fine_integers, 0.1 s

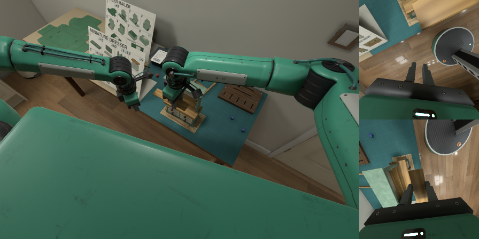R 467 150 293, 1 0 -100, -96 26 -1, 34. L 416 322 250, 0 0 -100, -76 -65 0, 18. Base. Camera 115 22 851, 44 15 -88, 32 -95 0
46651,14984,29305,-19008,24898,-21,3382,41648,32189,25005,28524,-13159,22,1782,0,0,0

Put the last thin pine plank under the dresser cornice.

46787,15114,29216,-19020,24915,-17,2398,41785,32304,24901,28497,-13147,-8,1782,11,13,-2
